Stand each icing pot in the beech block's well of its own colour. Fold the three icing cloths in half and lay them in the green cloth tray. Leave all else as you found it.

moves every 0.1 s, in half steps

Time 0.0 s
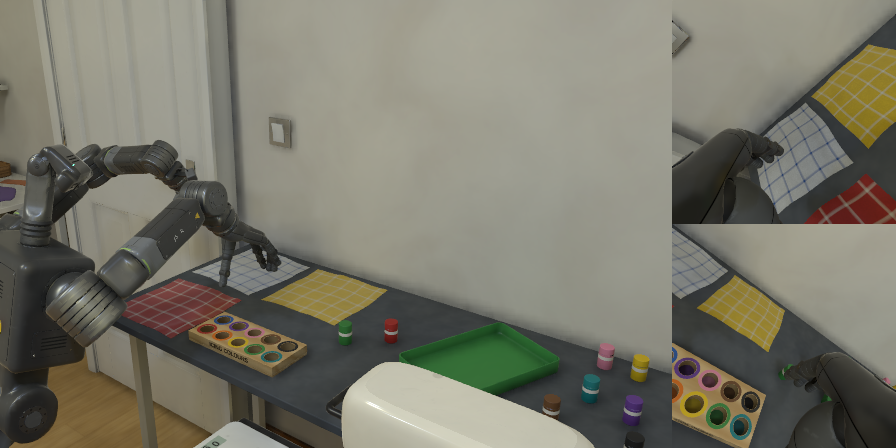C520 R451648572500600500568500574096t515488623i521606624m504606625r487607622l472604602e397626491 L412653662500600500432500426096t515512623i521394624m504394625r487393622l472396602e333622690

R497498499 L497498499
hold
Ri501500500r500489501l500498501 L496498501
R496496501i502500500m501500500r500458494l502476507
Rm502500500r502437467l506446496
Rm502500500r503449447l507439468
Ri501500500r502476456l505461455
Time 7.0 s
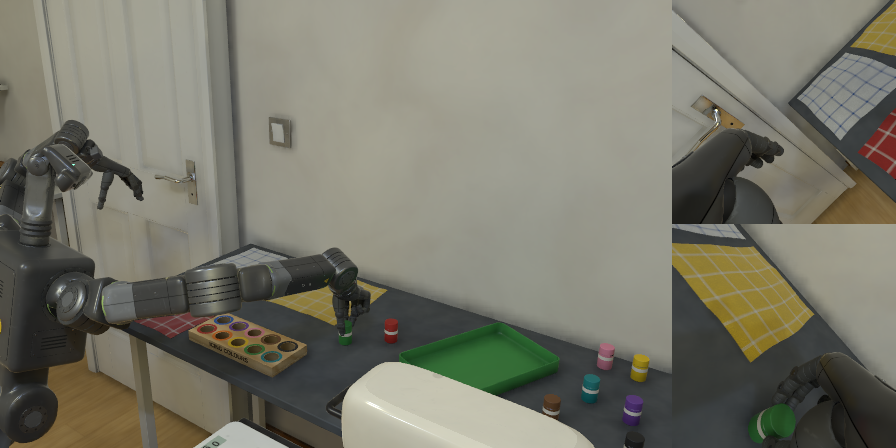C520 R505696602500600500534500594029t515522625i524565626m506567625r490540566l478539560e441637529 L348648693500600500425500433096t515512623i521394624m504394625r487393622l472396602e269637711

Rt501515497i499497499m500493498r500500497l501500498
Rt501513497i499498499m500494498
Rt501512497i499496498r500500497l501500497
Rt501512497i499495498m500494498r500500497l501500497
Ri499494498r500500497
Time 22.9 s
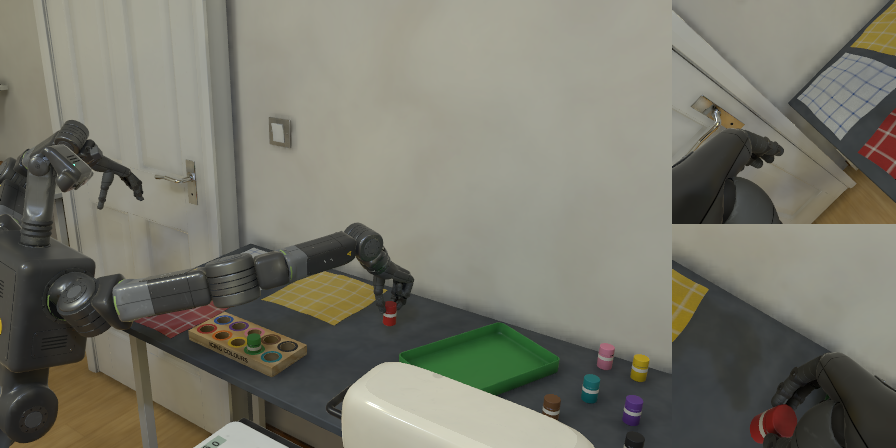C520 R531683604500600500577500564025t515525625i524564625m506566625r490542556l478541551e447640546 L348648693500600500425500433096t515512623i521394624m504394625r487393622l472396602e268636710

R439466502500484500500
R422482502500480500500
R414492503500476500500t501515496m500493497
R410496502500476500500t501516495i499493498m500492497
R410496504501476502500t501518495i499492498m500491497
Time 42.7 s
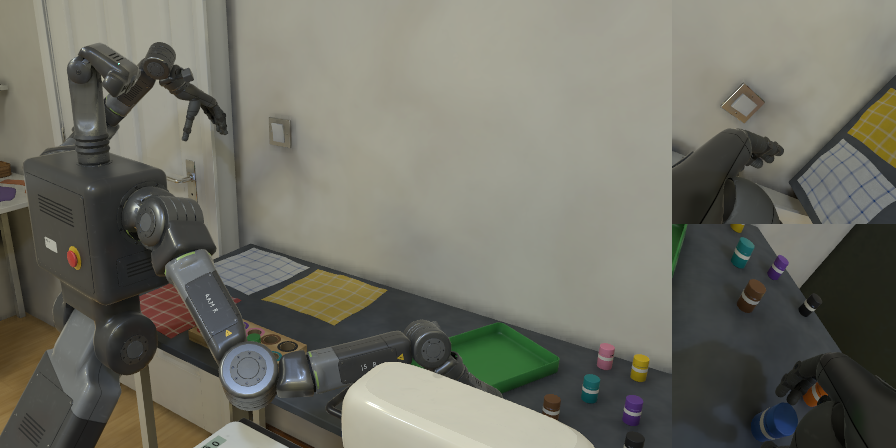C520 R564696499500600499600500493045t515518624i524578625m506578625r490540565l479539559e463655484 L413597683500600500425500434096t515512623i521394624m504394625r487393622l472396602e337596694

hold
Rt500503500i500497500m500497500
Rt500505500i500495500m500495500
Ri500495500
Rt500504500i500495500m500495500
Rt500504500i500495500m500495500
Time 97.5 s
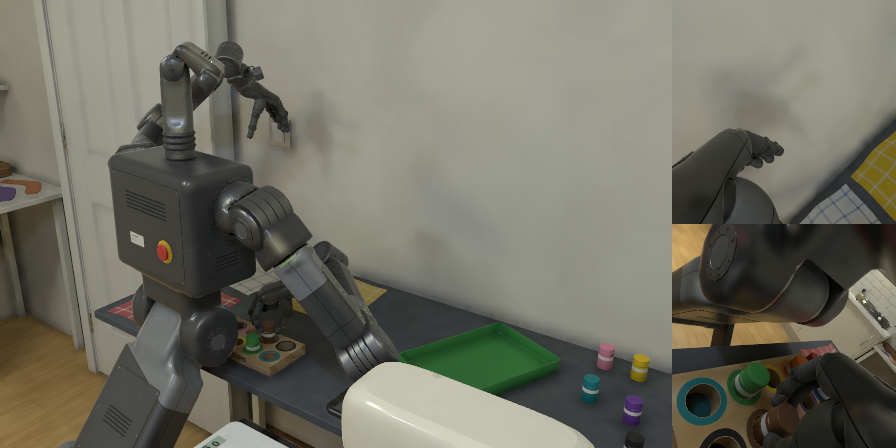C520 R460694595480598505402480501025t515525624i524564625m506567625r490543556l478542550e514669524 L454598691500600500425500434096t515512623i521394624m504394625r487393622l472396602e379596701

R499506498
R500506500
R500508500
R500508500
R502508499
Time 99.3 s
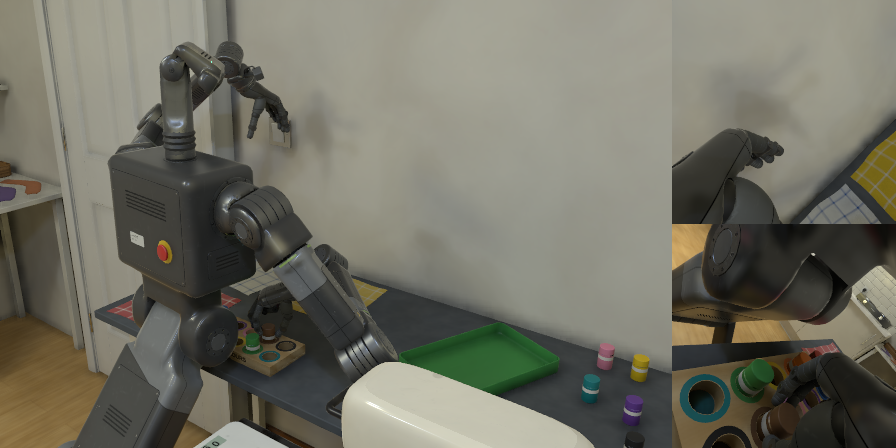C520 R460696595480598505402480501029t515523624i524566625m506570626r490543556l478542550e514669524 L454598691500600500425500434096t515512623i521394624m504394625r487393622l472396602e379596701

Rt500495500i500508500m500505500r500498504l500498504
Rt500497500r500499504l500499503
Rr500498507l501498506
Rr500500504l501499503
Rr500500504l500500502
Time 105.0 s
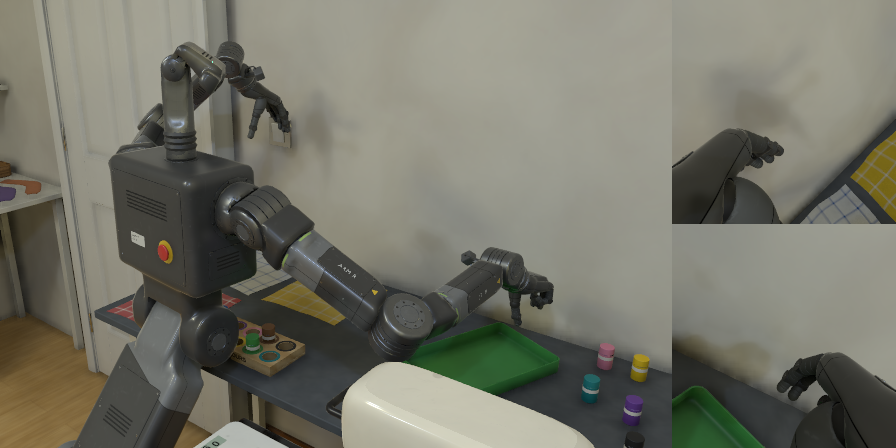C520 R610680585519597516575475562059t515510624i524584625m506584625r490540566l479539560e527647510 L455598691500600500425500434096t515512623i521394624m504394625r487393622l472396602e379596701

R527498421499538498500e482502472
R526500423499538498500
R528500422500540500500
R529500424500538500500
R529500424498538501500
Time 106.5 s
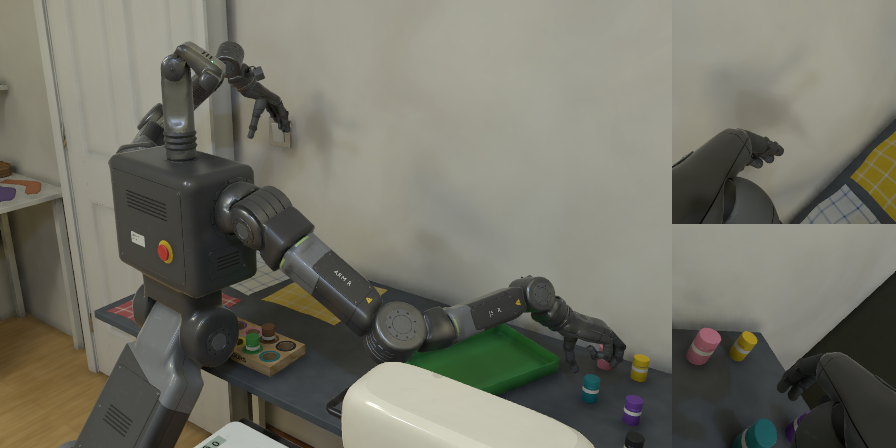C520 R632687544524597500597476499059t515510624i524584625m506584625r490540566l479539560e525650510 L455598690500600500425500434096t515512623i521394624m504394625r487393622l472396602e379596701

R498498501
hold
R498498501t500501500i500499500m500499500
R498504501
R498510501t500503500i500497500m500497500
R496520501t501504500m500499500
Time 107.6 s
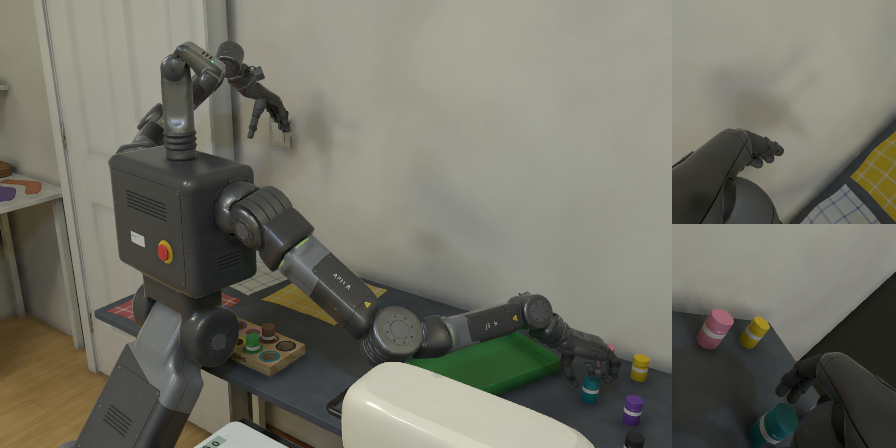C520 R631696544525597500597475499048t515516624i524579625m506580625r490540566l479540559e523653512 L455598690500600500425500434096t515512623i521394624m504394625r487393622l472396602e379596701

Rt500499500m500498500
hold
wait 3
R499496498
hold
hold
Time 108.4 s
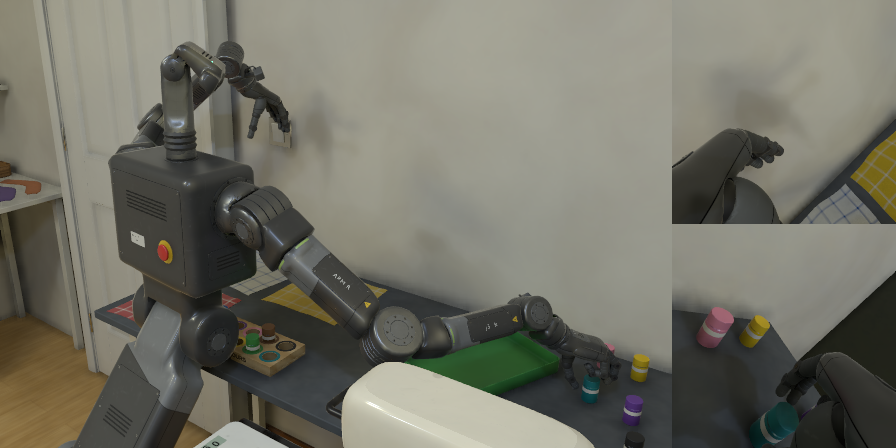C520 R631697544525597500597475499048t515515624i524579625m506578625r490540566l479539559e523654512 L455598690500600500425500434096t515512623i521394624m504394625r487393622l472396602e379596701

R498496501
hold
Rt500503500i500498500m500498500
Rt500505500i500495500m500496500
Rm500496500
Rt500504500i500496500m500496500
Rt500503500i500496500m500496500
Rt500503500i500496500m500496500
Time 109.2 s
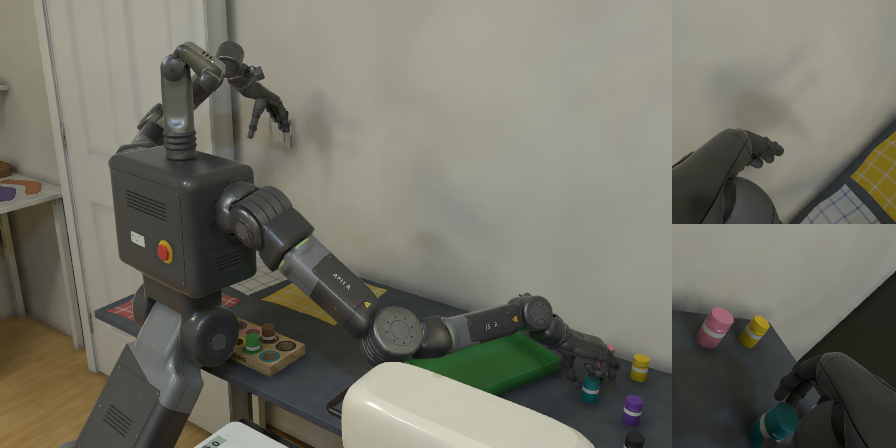C520 R631697544525597500597475499036t515521624i524573625m506572625r490540566l479539559e523653512 L455598690500600500425500434096t515512623i521394624m504394625r487393622l472396602e379596701

Rt500503500i500496500m500496500
Rt500504500i500496500m500496500
Ri500496500m500496500
Rt500504500i500496500m500496500
Rt499499500i500496500m500501500
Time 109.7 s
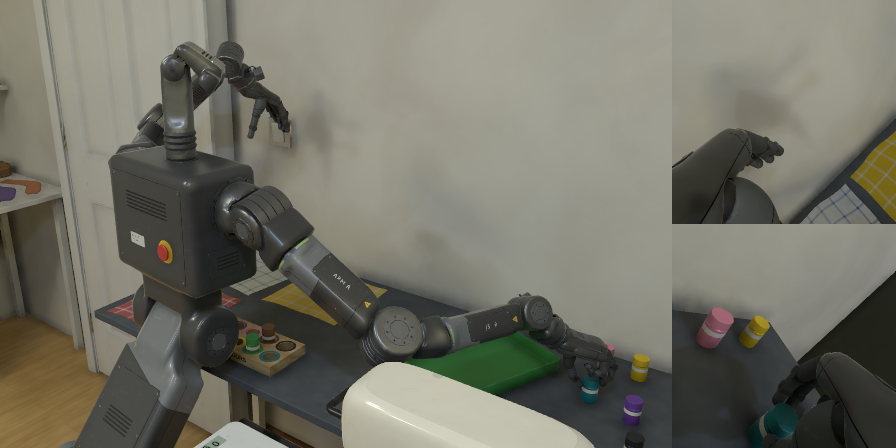C520 R631697544525597500597475499028t516524624i524567625m506568625r490540566l479539559e523653512 L455598690500600500425500434096t515512623i521394624m504394625r487393622l472396602e379596701

Ri500496500
Rt500505499i500499500m500497499
Rt501513497i499498499m500494498r500500498l500500498
Rr500500497l501500497
Ri499496499m500494499
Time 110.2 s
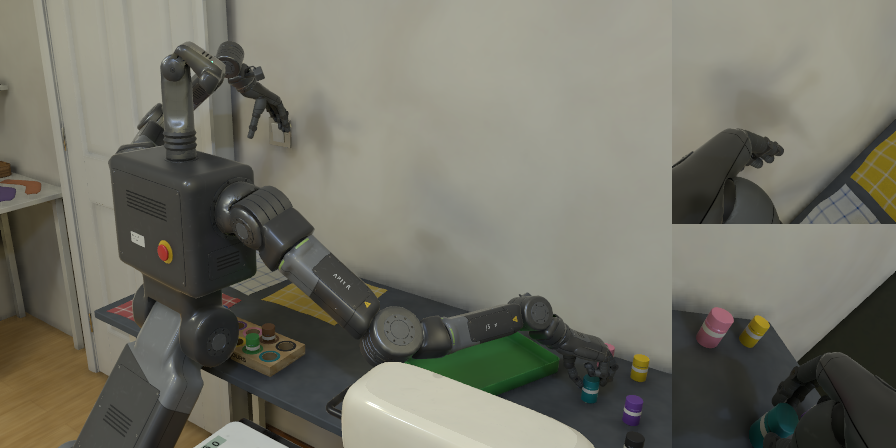C520 R631697544525597500597475499026t515526624i524565625m506568625r490540565l478539558e523653512 L455598690500600500425500434096t515512623i521394624m504394625r487393622l472396602e379596701

Rt501511498i500495499r500500497l501501497
Rm500493498r500500497
Rl500500498
R498494501r500500497l500500498
R498484501
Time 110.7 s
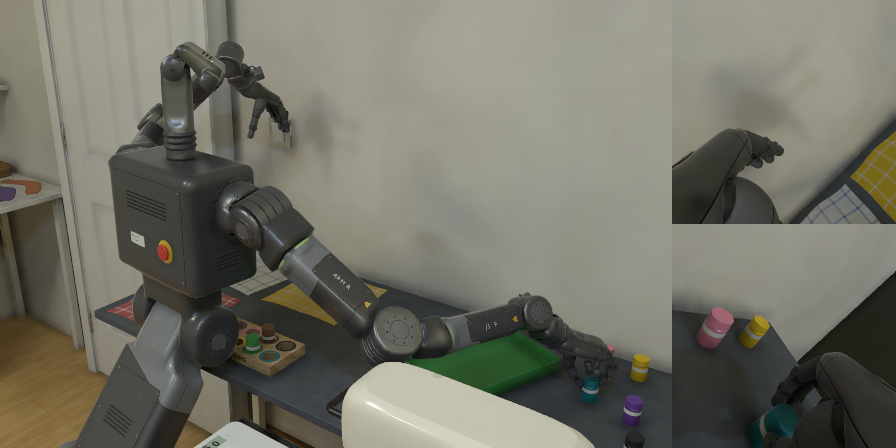C520 R631697544525597500597475499025t516526624i524565625m506567625r490540560l479540555e523653512 L455598690500600500425500434096t515512623i521394624m504394625r487393622l472396602e379596701

R496472501m500494498r500501497l500501498
R492454501
R489440504
R484434514499494498500t500512497r500501499l500501498
R478442529500486500500e502476476
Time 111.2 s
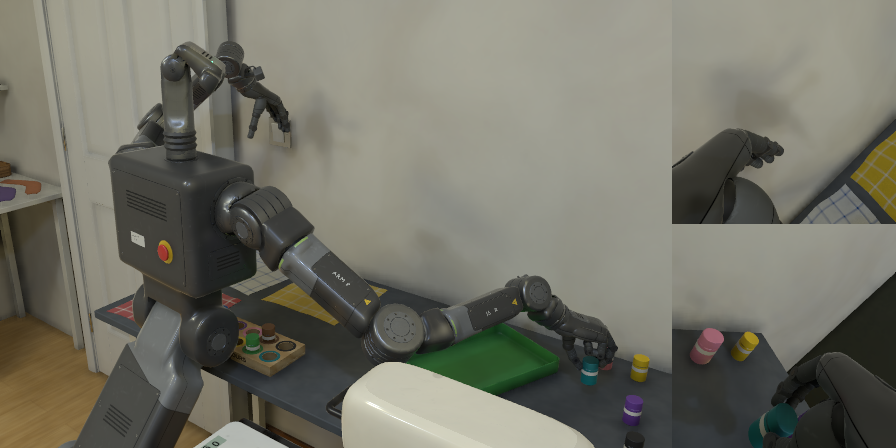C520 R629685545525597500597475501025t516526624i524565625m506567625r490541557l478541552e524650508 L455598690500600500425500434096t515512623i521394624m504394625r487393622l472396602e379596701

R471464550500474500500
R467482569500466500500r499501499
R465494576500464500500
R466494578500462500500t501513497m500493498r499501499
R464494578500462500500t501515496i499494498m500492497
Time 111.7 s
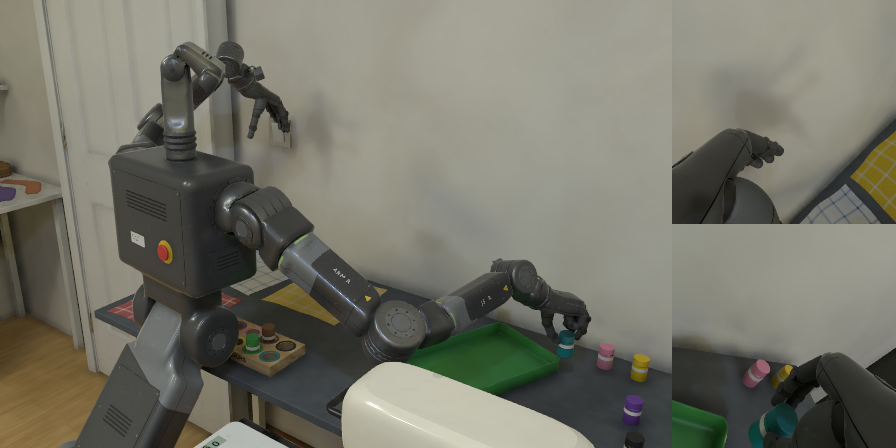C520 R621680562524597507592475529025t516526624i524565625m506567625r490542556l478542551e524648506 L455598690500600500425500434096t515512623i521394624m504394625r487393622l472396602e379596701

R464494578500462500500t501517495r500501500
R464496578501462502500m499491497
R464496578503462501500
R464496578502462499500
R463494576500462500500
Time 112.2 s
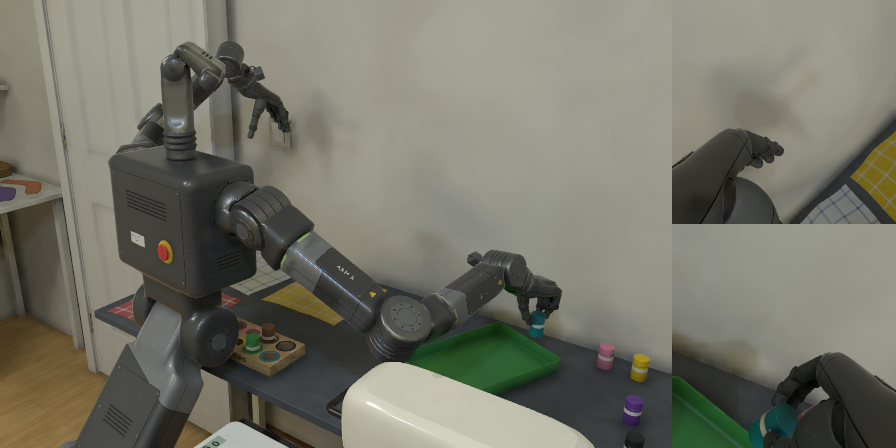C520 R612680584520597515577475559024t516527624i524564625m506567625r490543556l478542551e526647509 L455598690500600500425500434096t515512623i521394624m504394625r487393622l472396602e379596701

R463494575500462500500
R459496570502462499500
R449498554502462499500
R439496538500462500500
R430496524500462500500
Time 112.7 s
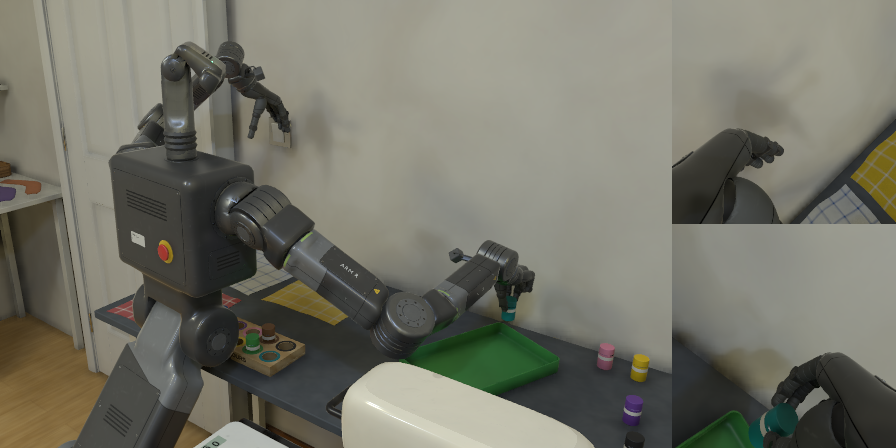C520 R599679600514597521551475582024t516527624i524565625m506567625r490543556l478542551e528648514 L455598691500600500425500434096t515512623i521394624m504394625r487393622l472396602e379596701

R426496518501462502500
R425496516501464502500
R423498516501462502500
R425498516500462500500
R425498516500462500500
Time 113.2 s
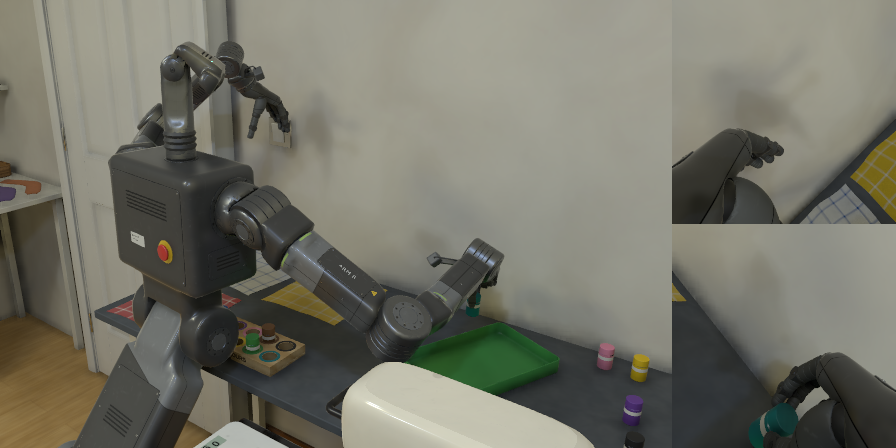C520 R581679604506597524523475594024t516527624i524565625m506567625r490543556l478542551e526648510 L455598690500600500425500434096t515512623i521394624m504394625r487393622l472396602e379596701

R426496518501462502500
R429498516501464502500
R456498509500478500500
R484498502
hold
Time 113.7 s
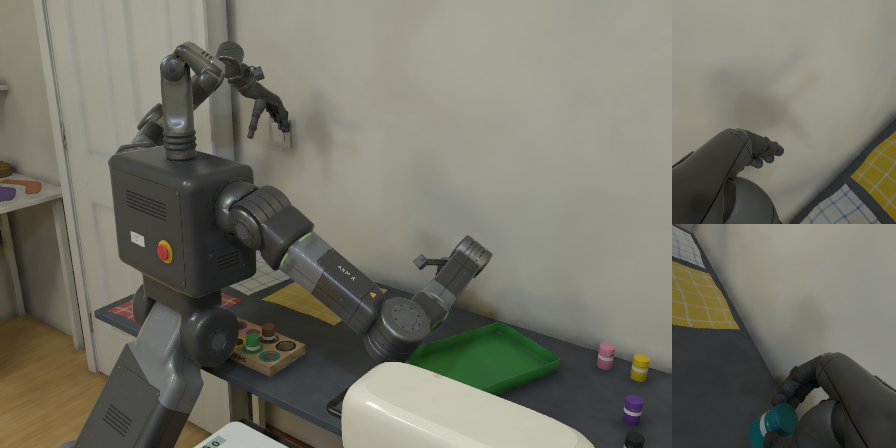C520 R565679608500597525496475597024t516527624i524565625m506567625r490543556l478542551e526649510 L455598691500600500425500434096t515512623i521394624m504394625r487393622l472396602e379596701

hold
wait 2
R499498503
hold
R498500501
hold
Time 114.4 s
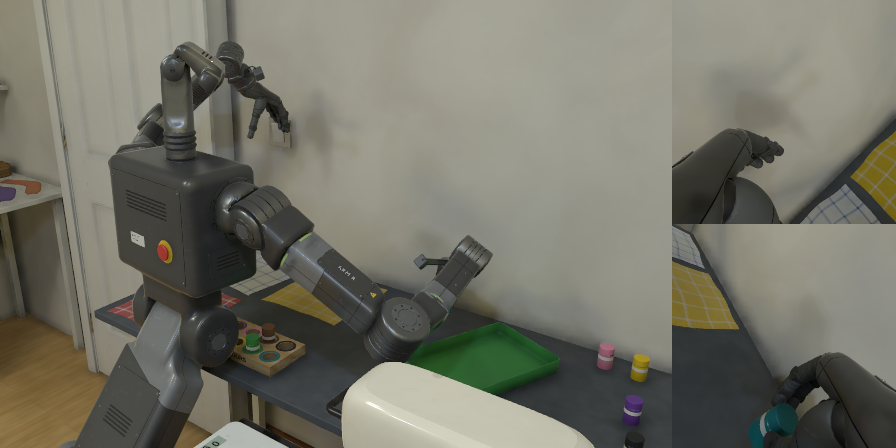C520 R566679608499597525497475597024t516527624i524565625m506567625r490543556l478542551e526649510 L455598691500600500425500434096t515512623i521394624m504394625r487393622l472396602e379596701

hold
hold
R467496507500484500500
R437496514500468500500
R424498518500462500500
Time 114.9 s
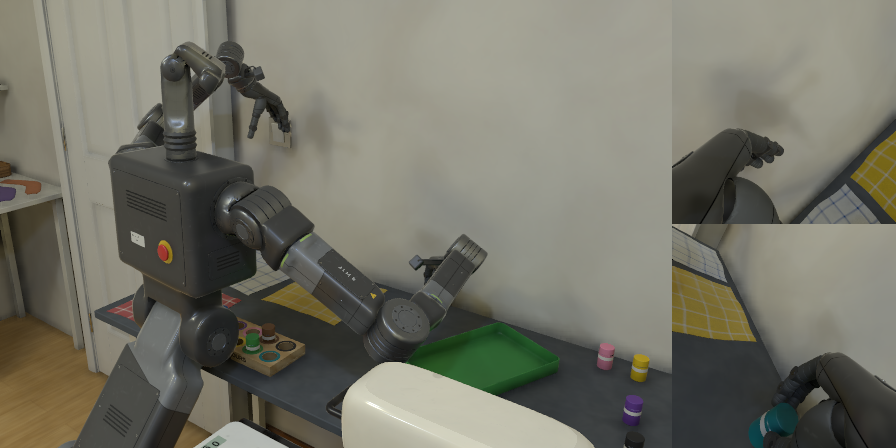C520 R557679610496597525482475595024t516527624i524565625m506567625r490543556l478542551e526650511 L455598690500600500425500434096t515512623i521394624m504394625r487393622l472396602e379596701

R423498516500462500500
R423496510500462500500
R423496499500462500500
R423498485500462500500
R419498473501462502500
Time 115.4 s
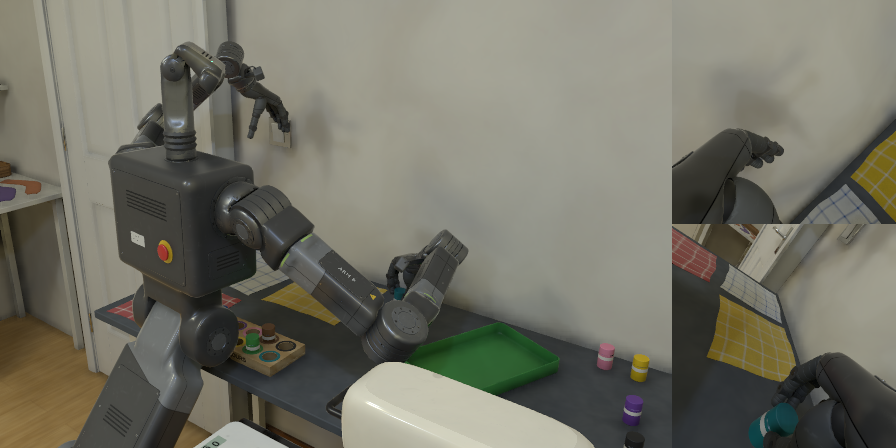C520 R536679609488597522450475583024t516527624i524565625m506567625r490543556l478542551e525651512 L455598691500600500425500434096t515512623i521394624m504394625r487393622l472396602e379596701

R419496469501462502500
R417498468498462501500
R417498468498462501500
R419498467500462500500
R419496467501462502500
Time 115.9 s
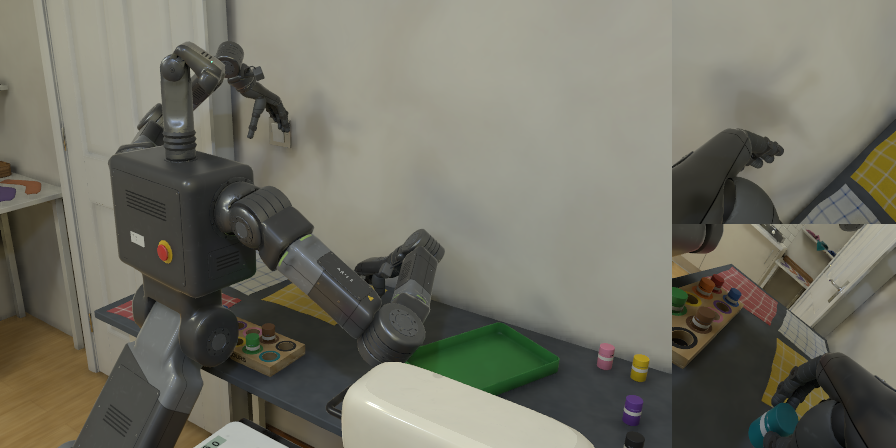C520 R514679600481597516424475561024t516527624i524565625m506567625r490543556l478542551e523651508 L455598691500600500425500434096t515512623i521394624m504394625r487393622l472396602e379596701

R419498467499462503500
R419498469498462501500
R417498470500462500500
R419498469500462500500
R419498467501462502500
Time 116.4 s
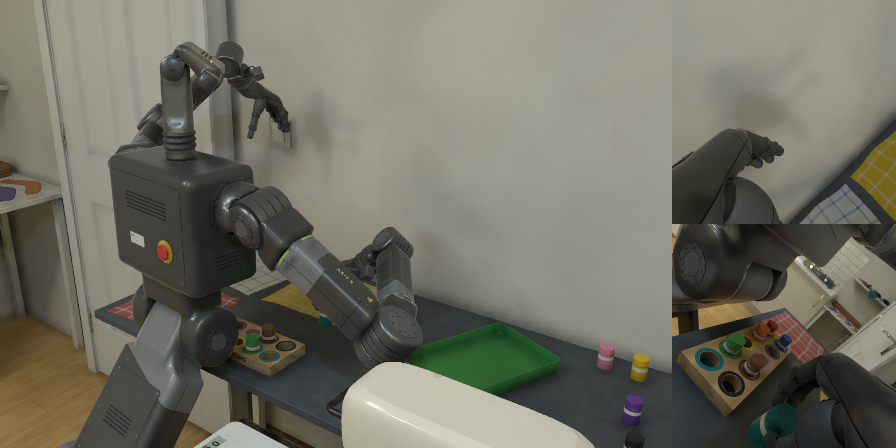C520 R492679591477597508408476531024t516527624i524565625m506567625r490543556l478542551e522652508 L454598691500600500425500434096t515512623i521394624m504394625r487393622l472396602e379596701

R419496467501462502500
R417498468498464501500
R418498465498464501500
R421500462500464500500
R429508461500466500500
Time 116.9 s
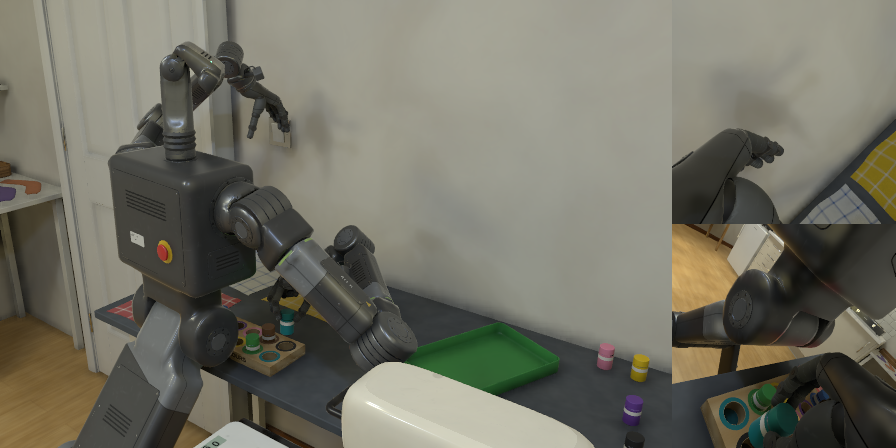C520 R470679581476597500403476498024t516527624i524565625m506567625r490543556l478542551e521658513 L454598691500600500425500434096t515512623i521394624m504394625r487393622l472396602e379596701

R441518464501472502500
R461528473499482503500
R478534485498492501500
R492530494500498500500
R497522497t500515496i498493498m500490496
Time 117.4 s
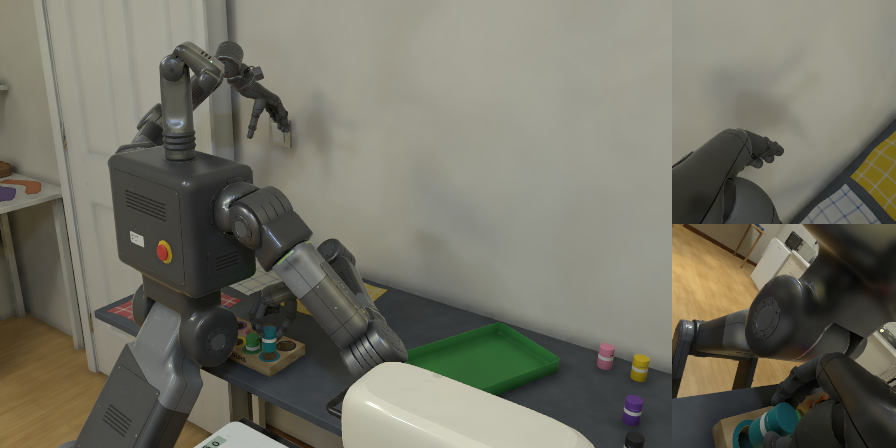C520 R462687576475597497404475487024t516527624i524564625m506567625r490543556l478542551e517662513 L454598691500600500425500434096t515512623i521394624m504394625r487393622l472396602e379596701

hold
R500502500
hold
hold
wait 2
R497502499502498495500
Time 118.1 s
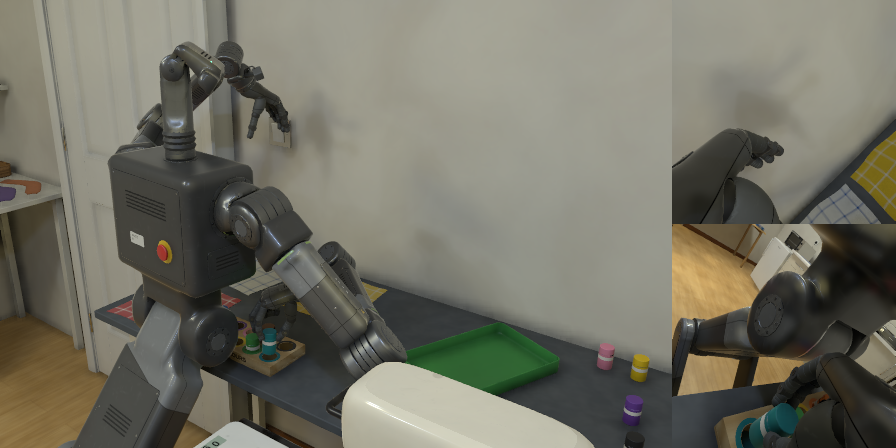C520 R462688576475597497404475487024t516526624i523564625m506567625r490543556l478542551e516662512 L454598691500600500425500434096t515512623i521394624m504394625r487393622l472396602e379596701

R497506497504498492500
R497506497504500492500
R499508496504502494500
R499508498
R499508498
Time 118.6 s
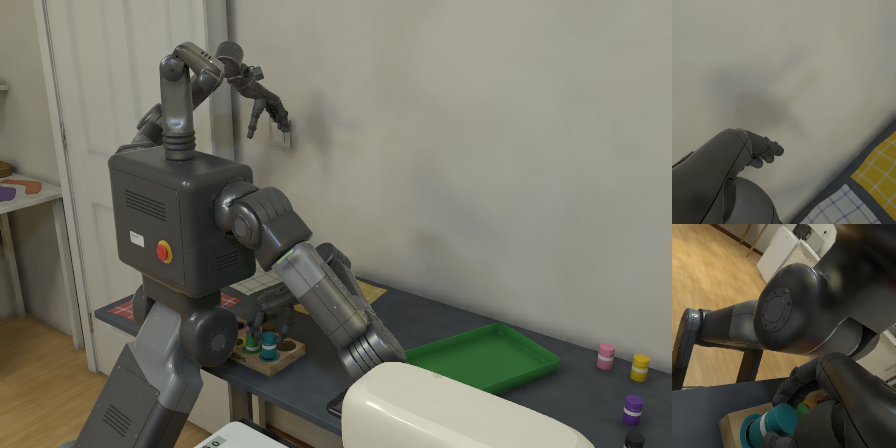C520 R462690575481598500403481486024t516526624i523564625m506567625r490543556l478542551e515661511 L454598691500600500425500434096t515512623i521394624m504394625r487393622l472396602e379596701

R500508500
R500508500
R500508500
R500508500
R500508500
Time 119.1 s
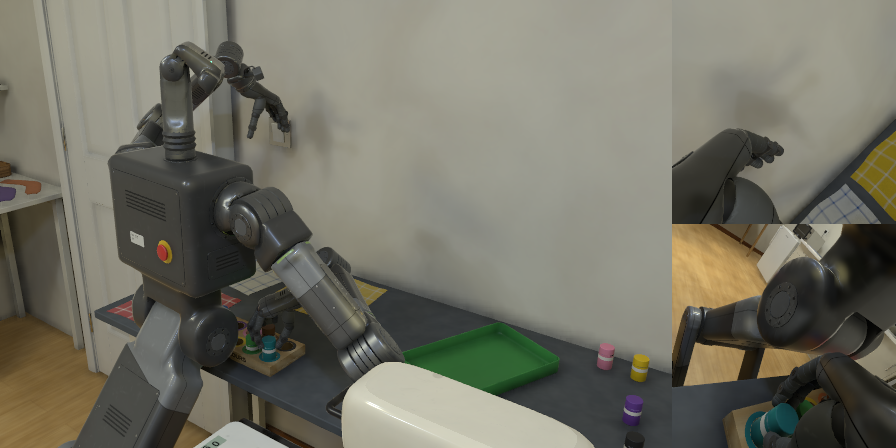C520 R462693575480598500403481486024t516526624i523564625m506567625r490543556l478542551e515662510 L454598691500600500425500434096t515512623i521394624m504394625r487393622l472396602e379596701

R500506500
R500506500
R500508500
R500508500
R500508500
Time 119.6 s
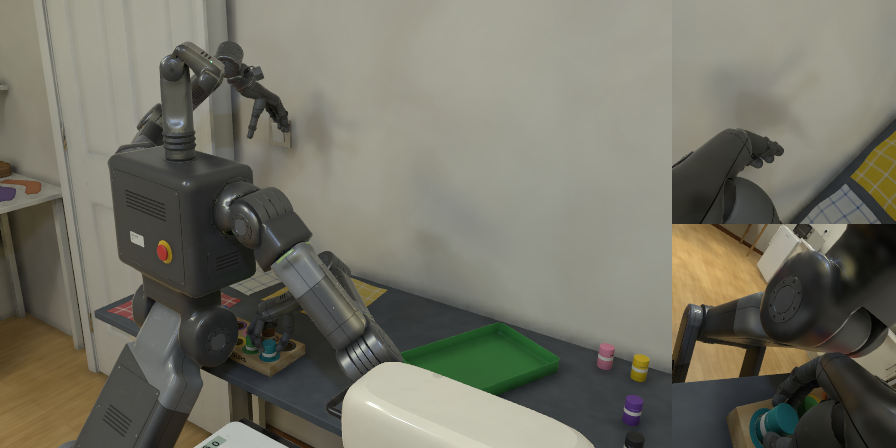C520 R462695575480598500403481486024t516526624i523564625m506567625r490543556l478542551e514662510 L454598691500600500425500434096t515512623i521394624m504394625r487393622l472396602e379596701

R500508500
R500498500
hold
hold
hold
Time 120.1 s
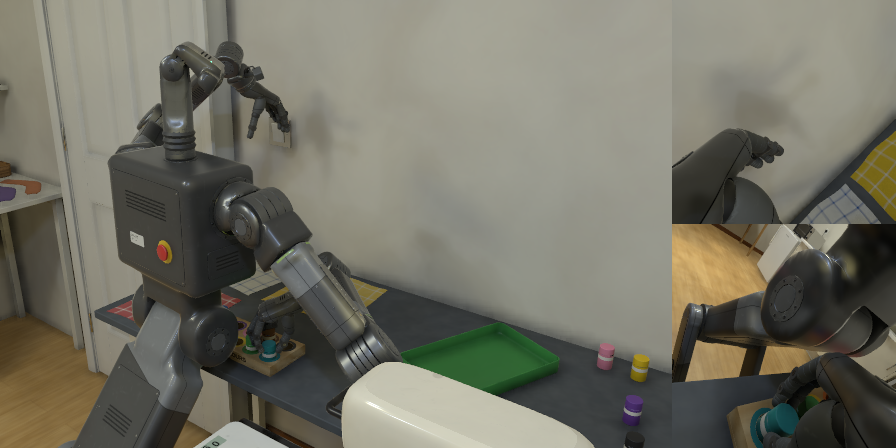C520 R462695575480598500403481486024t516526624i523564625m506567625r490543556l478542551e514662510 L454598691500600500425500434096t515512623i521394624m504394625r487393622l472396602e379596701

hold
Rt499516496i500494499m500492497
Rt499515496i500495498
Rt500507499i500498500m500496499
Rt501500500i499500500m500499500
Rt501499500i499501500m500501500
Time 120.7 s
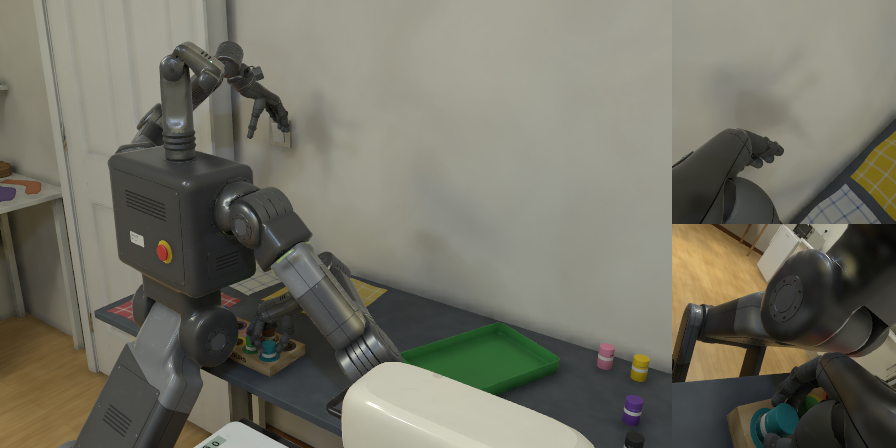C520 R462695575480598500403481486026t515525624i524565625m506567625r490543556l478542551e514662510 L454598691500600500425500434096t515512623i521394624m504394625r487393622l472396602e379596701

Rt501498500i499502500m500502500
Rt500498500i500503500m500502500
Rt500496500i500504500m500504500
Rt500496500i501507500m500505500r500498503l500498504
Rr500497504l500499503
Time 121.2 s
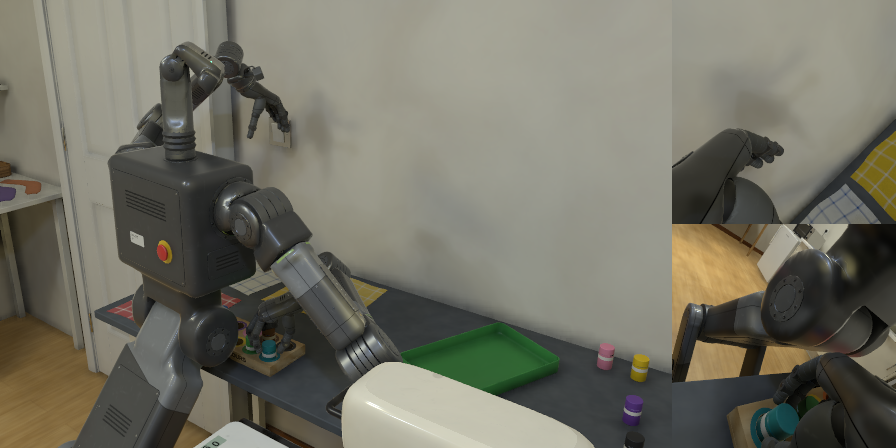C520 R462695575480598500403481486035t515521624i523570625m506572625r490542557l478541551e514662510 L454598691500600500425500434096t515512623i521394624m504394625r487393622l472396602e379596701

Rr500499505l501498506
Rt500499500i500502500r500499503l501499503
Rl500500502
Rr500500502l500500502
Rr500500502
Rr500500502
Rr500500502l500500502
Rr500500502
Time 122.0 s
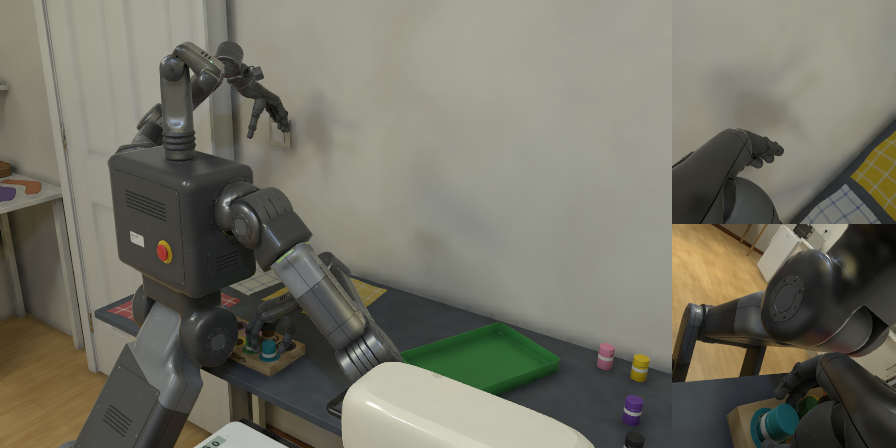C520 R462695575480598500403481486040t515519624i524574625m506574625r490540564l478539559e514662510 L454598691500600500425500434096t515512623i521394624m504394625r487393622l472396602e379596701

R502500499r500500502l501500501
hold
hold
R500488500
R503474501t500499500i500501500m500501500
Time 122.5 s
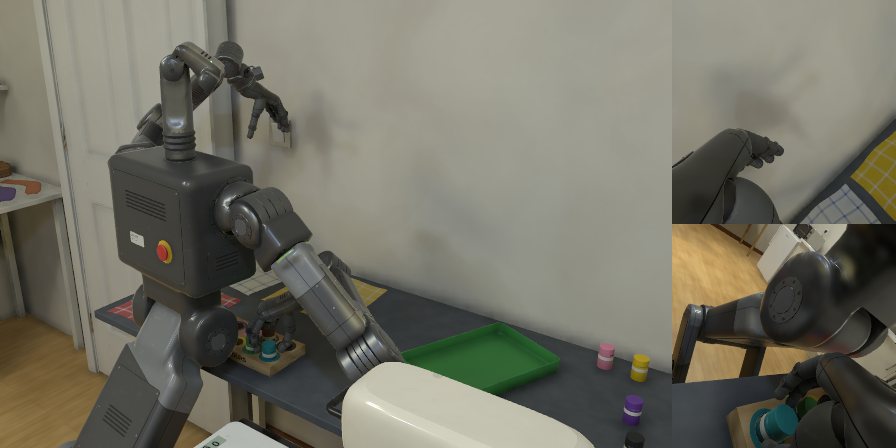C520 R462694575480598500403481486040t515519624i524574625m506574625r490540566l479539559e514662509 L454598690500600500425500434096t515512623i521394624m504394625r487393622l472396602e379596701

R506458504
R514450510499504503500t500497500i500503500m500503500
R536454523498516505500t500497500i500503500m500503500
R559464536496526506500
R576476541496532506500t500497500i500503500m500503500
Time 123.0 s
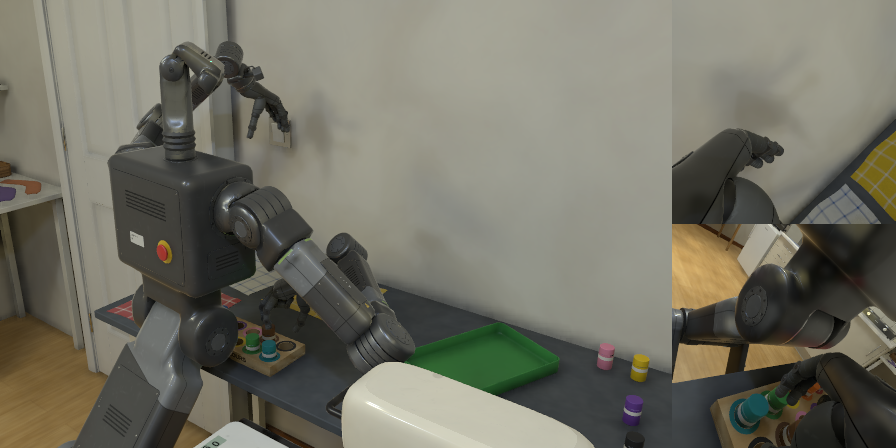C520 R471683581477597501403477500047t515516624i524578625m506578625r490540566l479539559e519658511 L454598691500600500425500434096t515512623i521394624m504394625r487393622l472396602e379596701

R583484543496536506500
R585490536499538504500t500498500
R587494531501538502500t500498500i500502500m500502500
R586498529499538498500
R585498530499538498500t500498500
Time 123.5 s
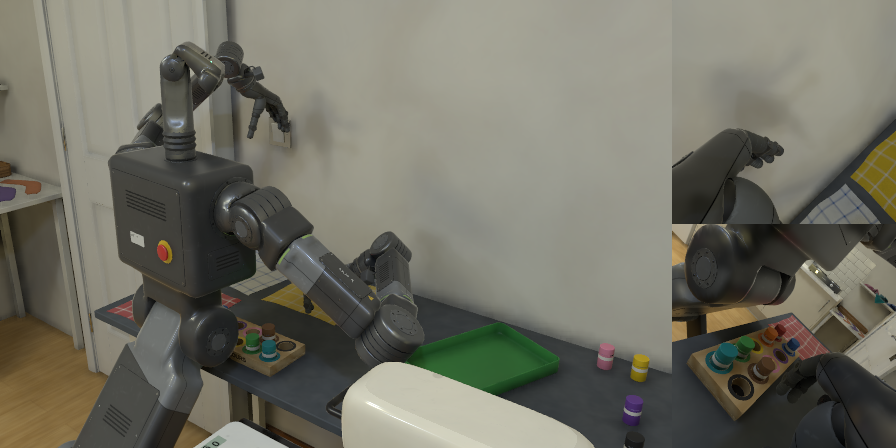C520 R495681591476597508409475534053t515513624i524581625m506581625r490540566l479539559e523651507 L454598690500600500425500434096t515512623i521394624m504394625r487393622l472396602e379596701

R585496530500538500500
R584496528500538500500t500498500i500501500m500501500
R584496528501538497500t500499500
R585496530501538497500t500499500i500502500m500502500
R583496530499538498500t500499500
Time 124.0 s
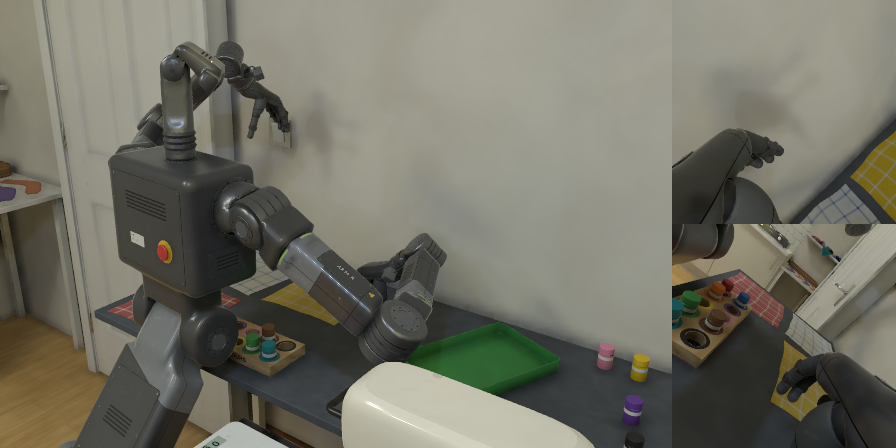C520 R518681599481597516427475564056t515511624i524582625m506582625r490540566l479539559e524648506 L455598690500600500425500434096t515512623i521394624m504394625r487393622l472396602e379596701

R583496530500538500500
R585496530500538500500t500499500
R585496530499538498500t500498500i500501500m500501500
R584494528501538497500
R583496524501538497500t500499500
